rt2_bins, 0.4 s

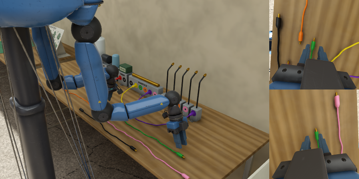R 396 -466 66, 1 -34 -94, -100 -2 0, 28. L 387 138 66, 0 35 -94, 100 0 0, 28. Base. Camera -422 -1090 822, 59 69 -43, 76 -65 0

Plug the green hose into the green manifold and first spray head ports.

0 123 130 100 126 127 125 180 128 129 100 127 129 130 180 128 128 128
